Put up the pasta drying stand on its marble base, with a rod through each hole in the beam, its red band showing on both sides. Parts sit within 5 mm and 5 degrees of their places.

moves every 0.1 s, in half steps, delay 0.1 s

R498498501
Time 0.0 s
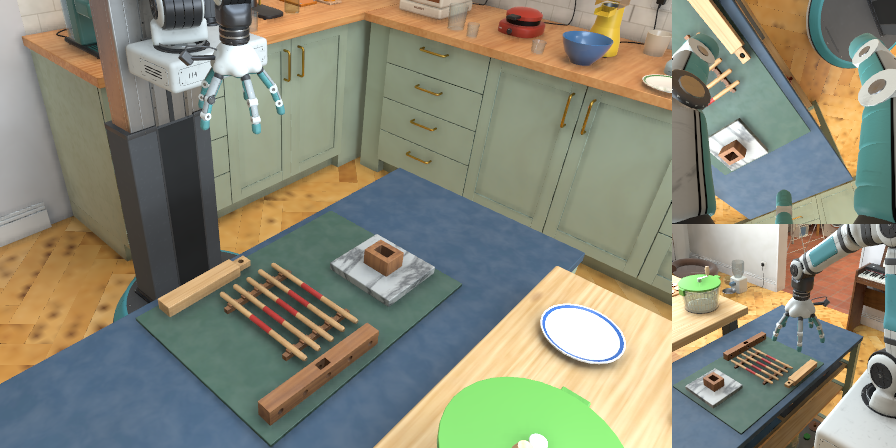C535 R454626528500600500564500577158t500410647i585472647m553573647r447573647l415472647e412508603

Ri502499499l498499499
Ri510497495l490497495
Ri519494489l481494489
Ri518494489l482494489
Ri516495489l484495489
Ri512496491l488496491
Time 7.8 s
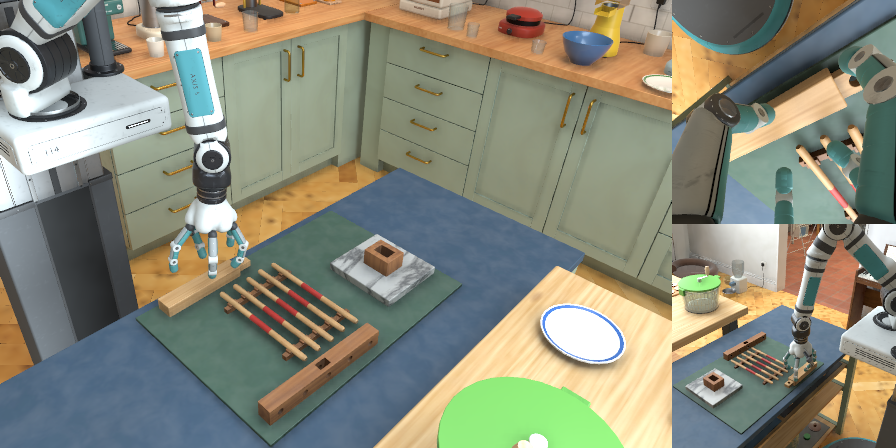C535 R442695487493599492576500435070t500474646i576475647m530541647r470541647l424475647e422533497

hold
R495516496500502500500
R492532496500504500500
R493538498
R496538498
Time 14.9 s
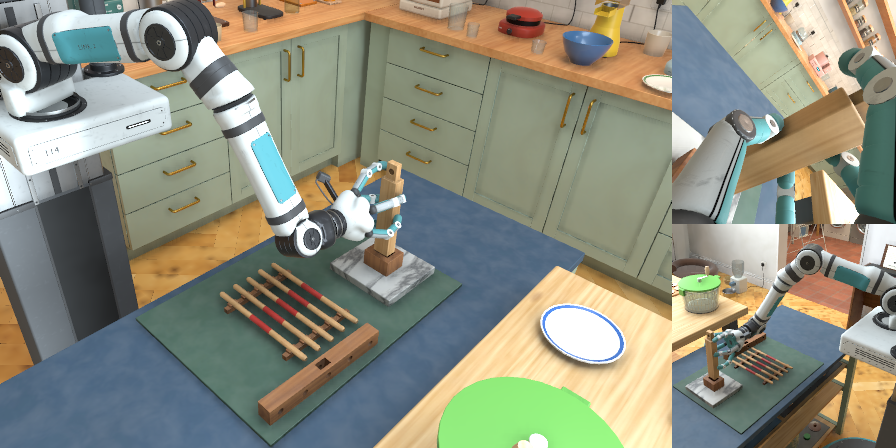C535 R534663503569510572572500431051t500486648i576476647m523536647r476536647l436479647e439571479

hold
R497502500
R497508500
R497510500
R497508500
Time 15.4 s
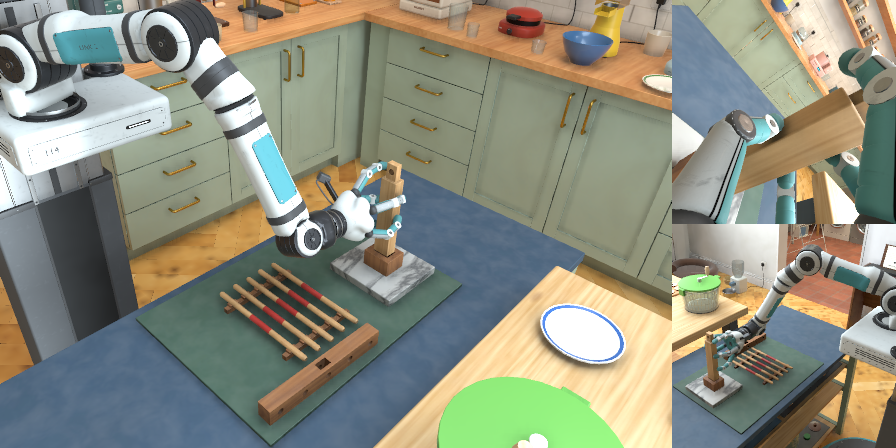C535 R534665504569510572572500431051t500486648i576476647m523536647r476536647l436479647e440572480

hold
hold
hold
hold
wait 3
R497508500
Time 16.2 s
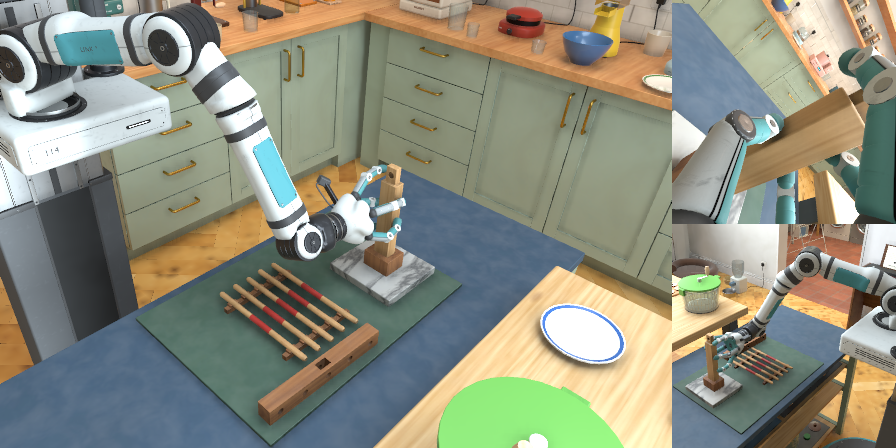C535 R534666504569510572572500431051t500486648i576476647m523536647r476536647l436479647e440573479

R497522500
R497530500
R497530500
R496524501
R496514501
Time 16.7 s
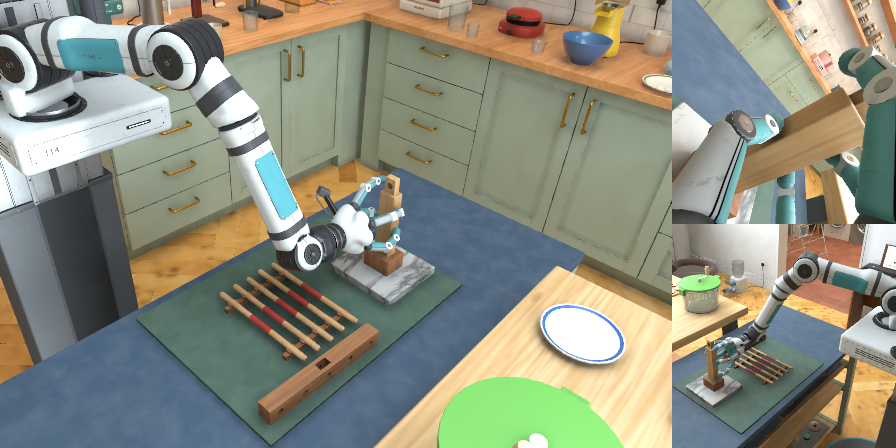C535 R534673504569510572572500431051t500486648i576476647m523536647r476536647l436479647e441579479

R497504500
hold
hold
Rt500490499i503498501m506508500r494508500l492497500
R496500501m507510500r493510500
Rt500490498i503498500m508511500r492510500l492498500
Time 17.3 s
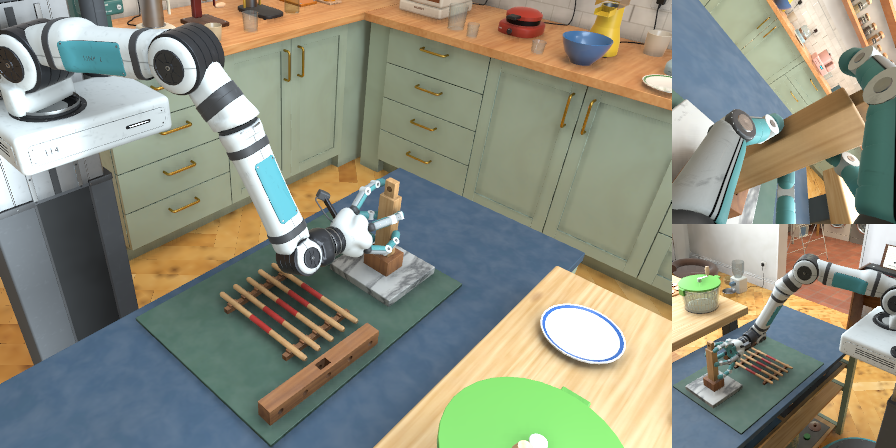C535 R535674504569510572572500431053t500485647i577476647m524537647r476537647l434478647e441581479

R497498500t500489499i505498499m504505500r496505500l494498500
Rt500490500i506498499m500499500r499499500l496499500
Rt500494501m499496499r501496500
Ri504499499
Rt500501501m499497500l498500499
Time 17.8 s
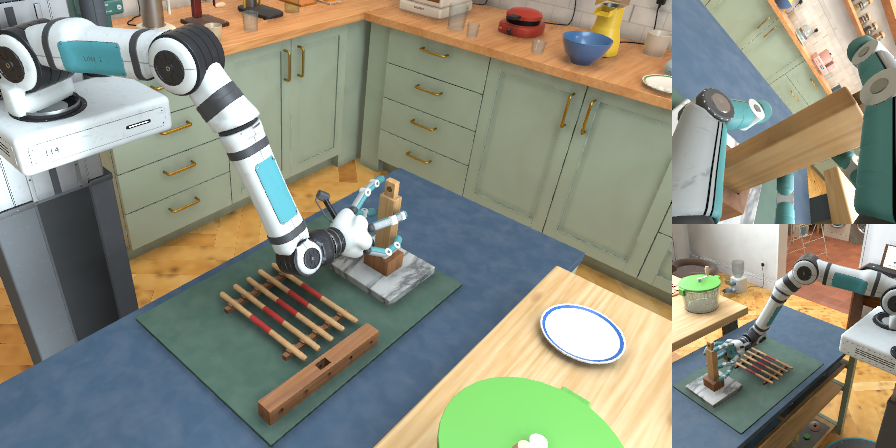C535 R534675504569510572572500431076t500469646i584472647m530544647r469544647l425476647e441581479

Rl497499499
hold
Rl497499499
Rl497499499
R494498499l497500499
R485494486494500505500
R473490470487498512500l497501500
R462488446478498521500l499501501
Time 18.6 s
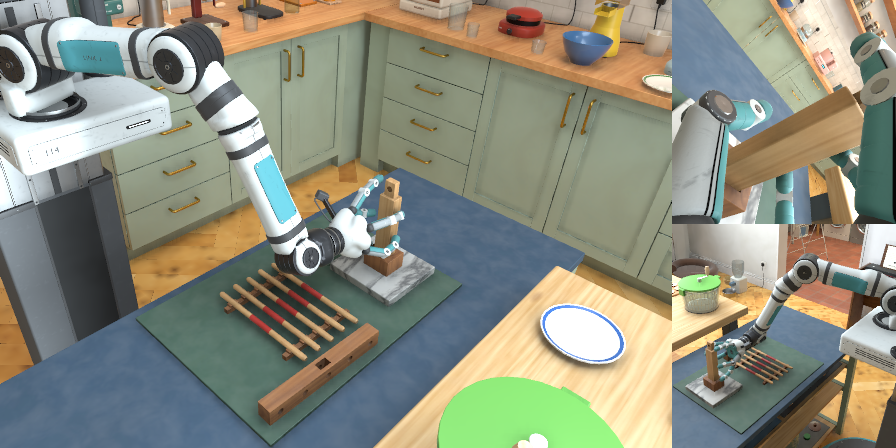C535 R533675503569513572572500431072t500469647i586472646m529541647r470542647l423475646e441580478

R455494424470498530500l501501501
R454500405464498535500m501500500l503500500
R458508394460496540500
R462512389460496543500
R465516386460498540500
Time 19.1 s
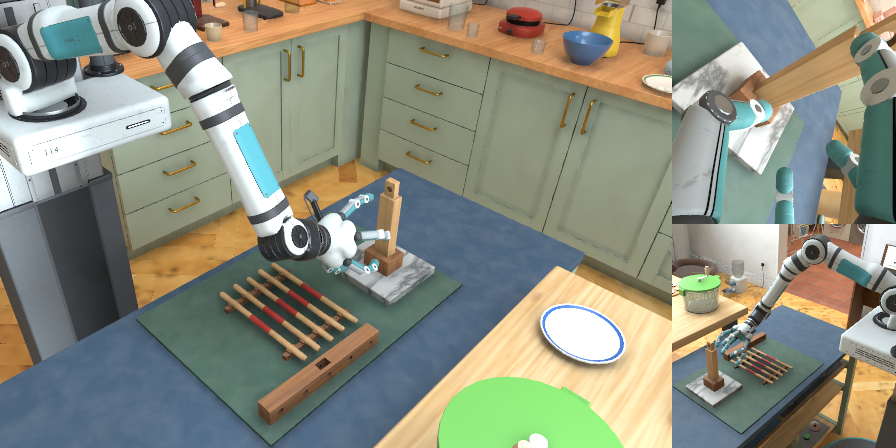C535 R522676480558551564574501432073t500469647i586472646m530541647r470542647l424476647e432563471

R465518386459500538500
R468520387459500538500
R469520388459502538500
R469524388459502538500
R471526394459502536500
